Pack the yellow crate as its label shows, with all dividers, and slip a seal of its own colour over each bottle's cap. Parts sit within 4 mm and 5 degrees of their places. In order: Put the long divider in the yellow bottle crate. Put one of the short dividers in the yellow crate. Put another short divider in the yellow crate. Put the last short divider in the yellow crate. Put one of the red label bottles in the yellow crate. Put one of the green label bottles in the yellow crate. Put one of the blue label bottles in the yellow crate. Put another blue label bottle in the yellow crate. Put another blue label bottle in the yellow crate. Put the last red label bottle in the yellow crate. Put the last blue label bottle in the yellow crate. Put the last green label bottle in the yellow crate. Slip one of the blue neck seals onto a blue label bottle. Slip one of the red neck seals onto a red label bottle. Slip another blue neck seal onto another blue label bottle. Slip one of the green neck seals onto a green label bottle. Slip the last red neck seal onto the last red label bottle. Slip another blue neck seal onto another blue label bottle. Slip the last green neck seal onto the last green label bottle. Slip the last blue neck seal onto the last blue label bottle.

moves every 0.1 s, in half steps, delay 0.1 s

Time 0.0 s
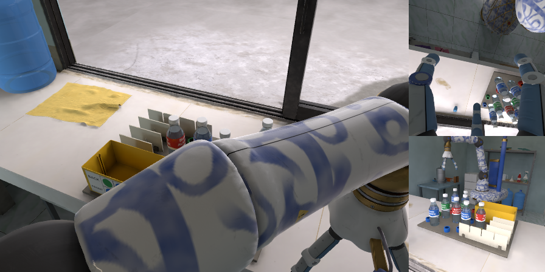C539 R546610310499600500426499567142t500418647i571541647m429541647e477545267

hold
R500494500
R500480500e500482500
R500464500e500464500
R500454500e500456500
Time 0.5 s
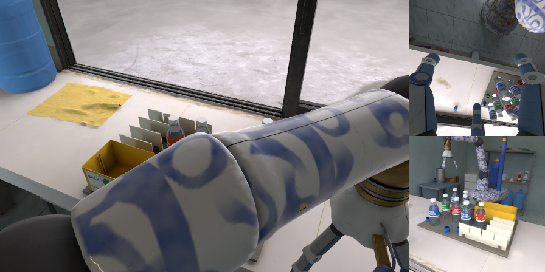C539 R546605310499600500426499567142t500418647i571541647m429541647e477541267

R500454500e500458500
R500462500e500460500
R500476500e500466500
R500490500
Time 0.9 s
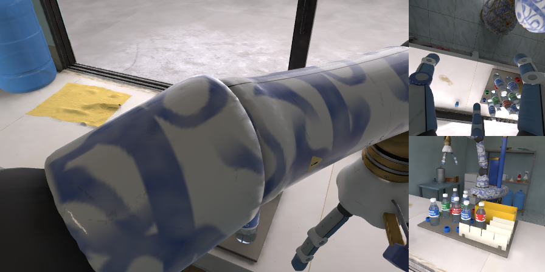C539 R546597310499600500426499567142t500418647i571541647m429541647e477533267

hold
hold
hold
hold
B501502500
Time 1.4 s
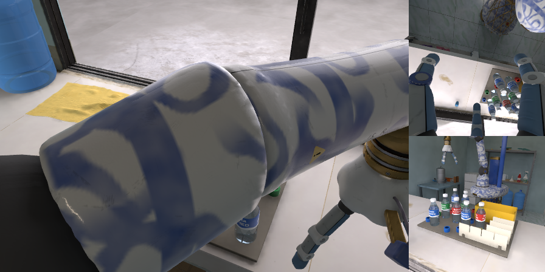C539 R546597310499600500426499567142t500418647i571541647m429541647e477532267

B505508500
B511517500
B518527500
B524536500
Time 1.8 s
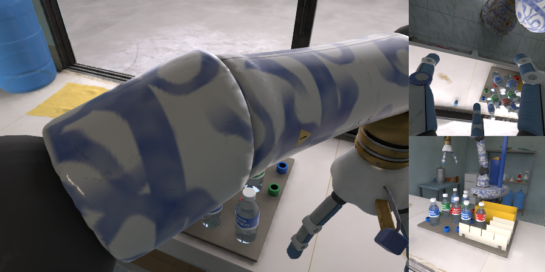C539 R544597317499600500426499567142t500418647i571541647m429541647e475532275

B528544500
B531549500
B534552500
B535553500
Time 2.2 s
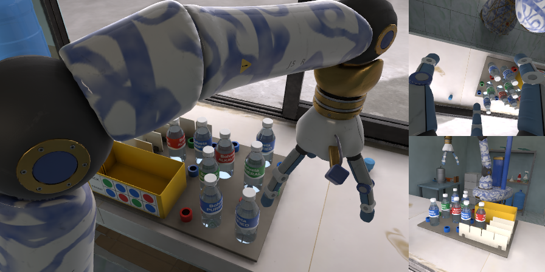C539 R538597338499600500426499567142t500418647i571541647m429541647e470532292

B535553500
B533551500
B530546500
B526540499
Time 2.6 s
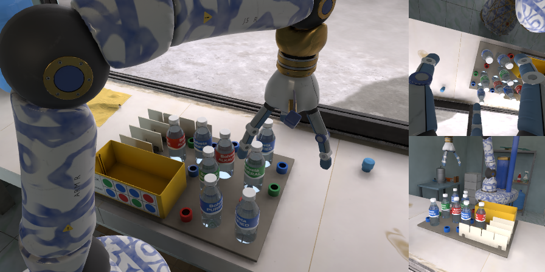C539 R532597365499600500426499567142t500418647i571541647m429541647e463532319

B520531499
B514523500
B508513501
hold
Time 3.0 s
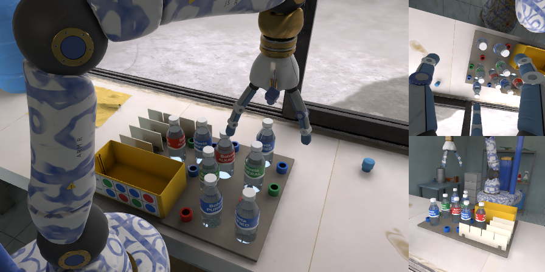C539 R528597379499600500426500567142t500418647i571541647m429541647e459532336

hold
hold
hold
hold
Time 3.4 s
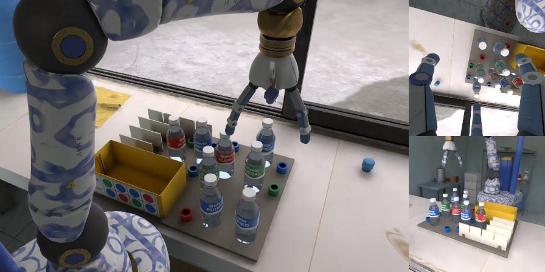C539 R528597379499600500426499567142t500418647i571541647m429541647e459532337

hold
R490496518t500502500i498499500m502499500
R478494539500502500500t500508500i493496500m507496500
R468506559500504500500t500512500i490494500m510494500
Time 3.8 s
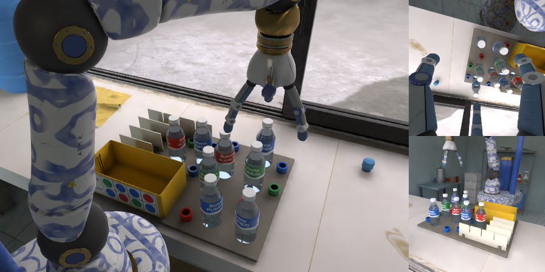C539 R527596382499600500426499568142t500419647i569540647m431540647e459533337

R459522573500504500500t500511500i491495500m509495500
R454532582500504500500t500508500i491495500m509495500
R454538584500506500500t500506500i491495500m509495500
R454540582502506501500t500505500i491495500m509495500
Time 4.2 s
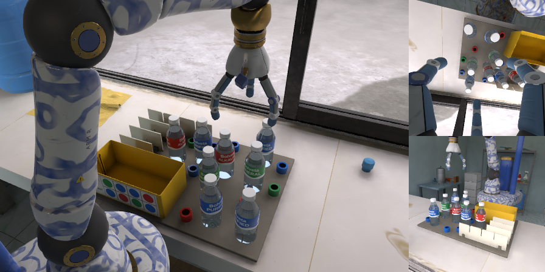C539 R518601398500600499429500570118t500433647i558533647m442533647e459533341

R454542582502504501500t500505500i491495500m509495500
R454542582502504501500t500507500i491495500m509495500
R455544580502506499500t500507500i491494500m509494500
R455544580502506499500t500508500i491494500m510494500
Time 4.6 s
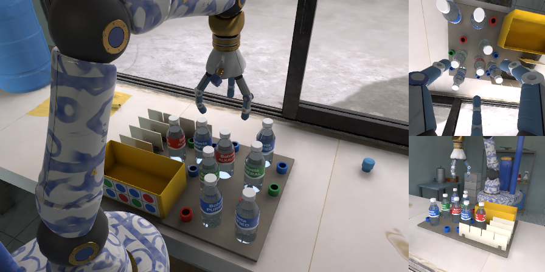C539 R508611416499600500432500573096t500440647i547527647m453527647e463535348

R456544579502504501500t500508500i490494500m510494500
R457546579502506501500t500508500i490494500m510494500
R457548579502506501500t500508500i489494500m511494500
R455550580502504501500t500509500i489494500m511494500
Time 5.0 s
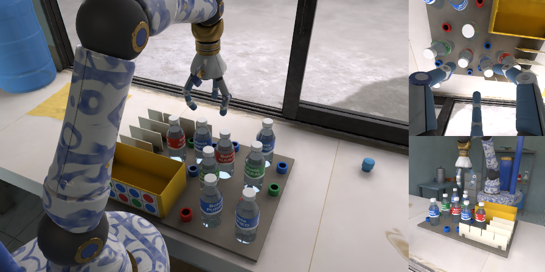C539 R498621433500600500435500576072t500450647i536520647m464520647e467540358

R456548579502504501500t500512499i489494499m511494499
R456550577502506499500t500512499i489494499m511494499
R457550575501506498500t500512500i495497500m505497500
R459552575500506500500t500512500i496498500m504498500
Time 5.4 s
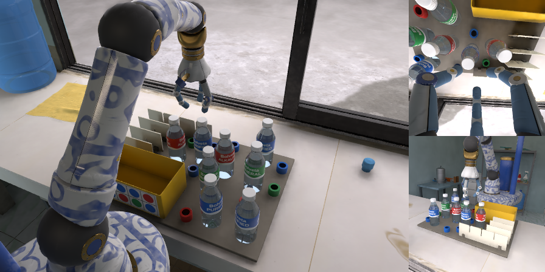C539 R488632450500600500438500578044t500463646i523513646m477513646e469548372

R460552576502504501500t500511500i497498500m503498500
R459554575502504501500t500502499i494497498m506497498
R457556573502504499500t500509496i484491493m516491493
R462558570502504499500t500504500i500500501m500500501
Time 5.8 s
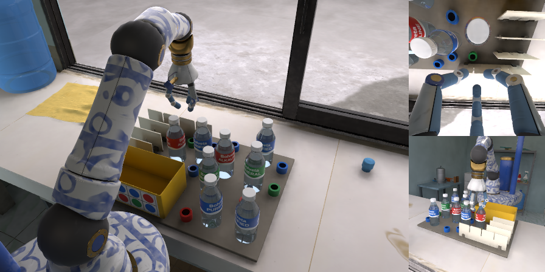C539 R479644467499600499441500581030t500473646i518511646m482511646e468560387

R466558563502504501500t500506499i495497498m505497498
R476550545502504501500t500496502i507504503m492504503
R486538527t500499501i502501501m498501501
R495520511i506503502m494503502
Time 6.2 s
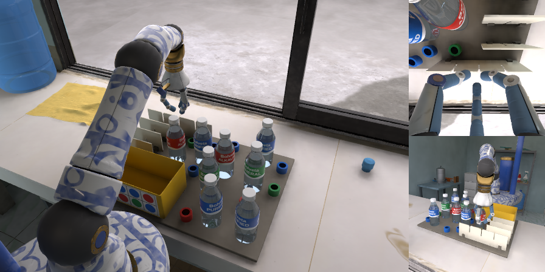C539 R472656478500600499443500582023t500477646i515509645m485509645e464574399

Rm497502501
hold
R500498500
R500502500t500502500i498499500m502499500
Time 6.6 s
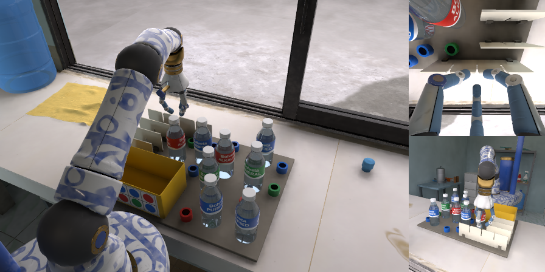C539 R472657479500600500443500582029t500477646i519511646m481511646e464576400

R499518498500502500500t500504500i496498500m504498500
R500534494
R499542496t500504500i496498500m504498500
R501540498t500504500i496498500m504498500
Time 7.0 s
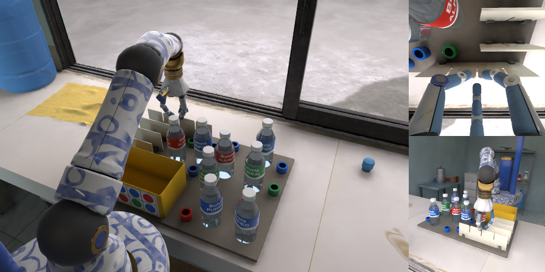C539 R471663479500600500444500583022t500481646i516509646m484509646e464577401

R501528498t500504500i496498500m504498500
R501512498t500504500i496498500m504498500
R500502500t500504500i496498500m504497500
Rt500504500i496498500m504497500
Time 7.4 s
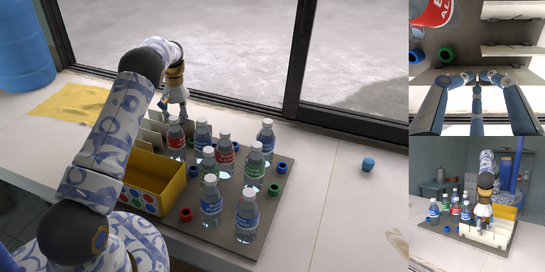C539 R471668478500600500444500583012t500486646i512507647m488507646e464579402

R500500500t500504500i496497500m504497500
Rt500504500i496497500m502499500
Rt500499501i495497500m500500499
Rt500499500i494497499m500500499
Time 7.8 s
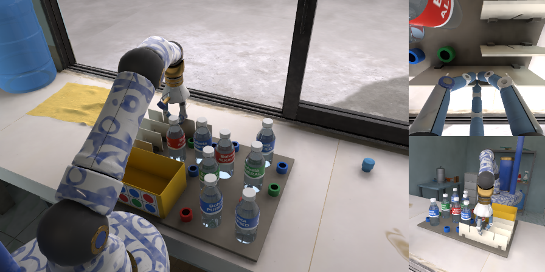C539 R471668479500600500444500583005t500490647i509504647m490506647e464579402

Rt500504498i495498497m507496497
R500496500t500511495i488494492m515492493
R500490500t500515492i483491487m521489487
R500474500t500514492i482491487m520489486
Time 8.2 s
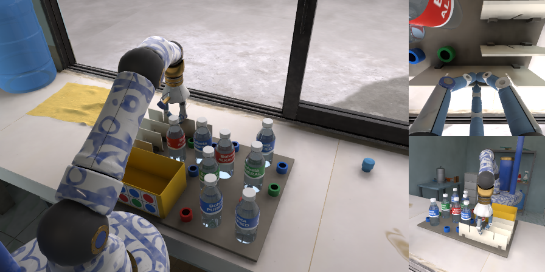C539 R471667479500600500444500583001t500491646i506502646m491505647e464579402

R501456498i482491487m520489486
R499428496
R498406493
R494398486
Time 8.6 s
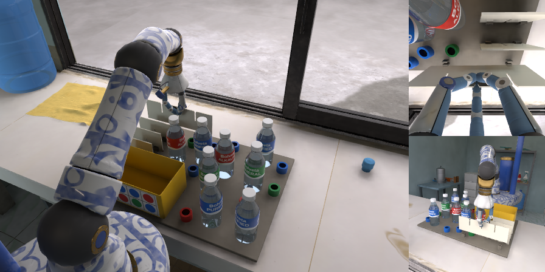C539 R471655478500600500444500583000t500492645i506502646m492505646e464575399

R490398478
R483404466
R479410452
R475420438
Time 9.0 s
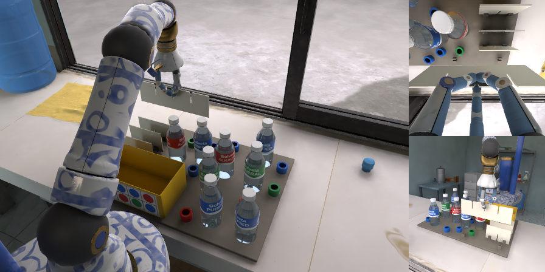C539 R468633472500600501444499583000t500492645i506502646m492505646e461564393

R469432428499500502500
R464446418
R460462411
R457480406
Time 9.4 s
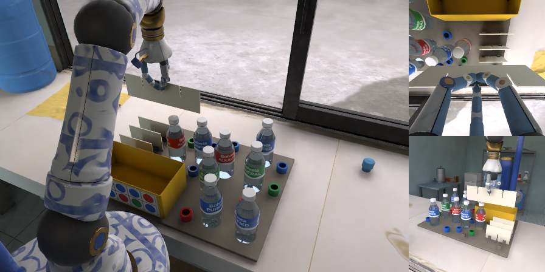C539 R460619454500600501444499583000t500492645i506502646m492505646e456544372

R457496406
R457510406
R458522404
R459534408
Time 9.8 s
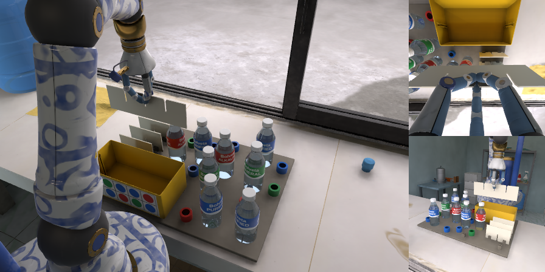C539 R451621433500600501444499583000t500492645i506502646m492505646e449534354

R461544415
R467558423
R473564438
R483558459
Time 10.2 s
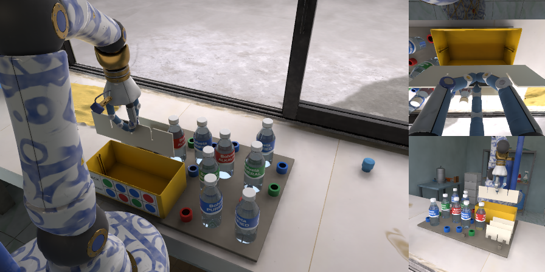C539 R444632416500600501444499583000t500492645i506502646m492505646e444532344

R492546479i482492488m520488487
R496526493
hold
hold
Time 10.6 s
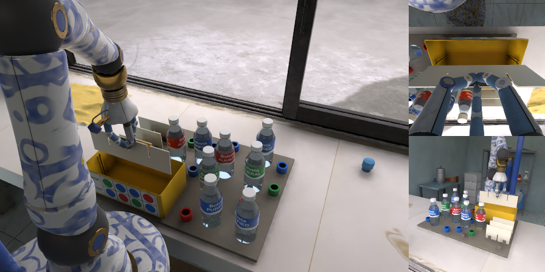C539 R443639414499600500444499583000t500492645i506502646m492504647e444532345

hold
R502510499506502502500
R503520497512502502500
R504520495
R504516495
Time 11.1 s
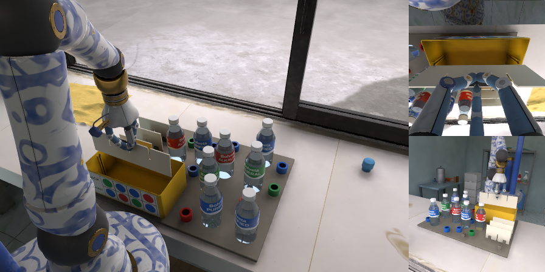C539 R443641413499600505445495583000t500492645i506502646m492504647e444532344

R500514500499500496500
R497512503498500493500
R495514503497500495500
R496518501499500496500
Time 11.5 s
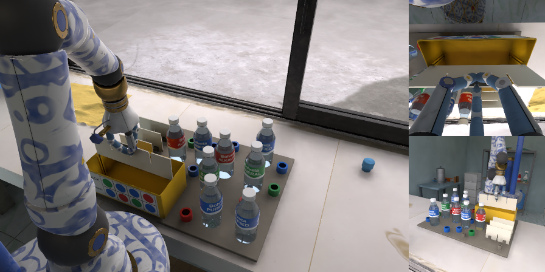C539 R443644413501600505445497583000t500492645i506502646m492504647e444532345

R496530501499500498500
R498540501
R500552500i482493488m520488485
R500558500
